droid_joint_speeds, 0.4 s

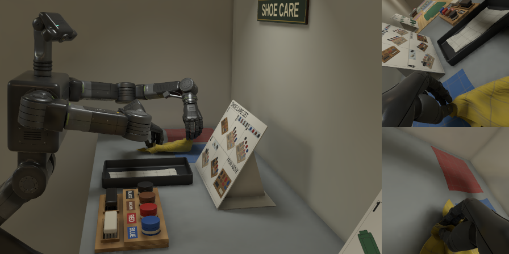R joints 82 -8 -92 85 46 -65 56, 418 238 16, 2 2 -100, 70 71 3, 0, tips 17 46 121, 20 60 125, 4 57 125, -13 53 121, -28 55 110. L joints 82 34 -67 63 107 -82 -64, 579 172 79, 0 -2 -100, 0 100 -2, 1, tips 15 -40 124, 21 -55 125, 4 -57 126, -12 -51 122, -28 -53 109. Torso joints 236. Base. Camera 327 -1640 602, 14 96 -25, 99 -14 0

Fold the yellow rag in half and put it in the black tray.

[0.04, 0.01, 0.04, 0.05, 0.03, -0.05, 0.01, 1.00, -0.001, -0.012, 0.007, 0.002, 0.005, 0.003, -0.001, 0.002, 0.001, 0.000, -0.003, 0.000, 0.000, 0.000, 0.000, 0.00, 0.00, 0.00, 0.00, 0.00, 0.00, 0.00, 1.00, 0.000, 0.000, 0.000, 0.000, 0.000, 0.000, 0.000, 0.000, 0.000, 0.000, 0.000, 0.000, 0.000, 0.000, 0.000, 0.000, 0.000, 0.000, 0.000]
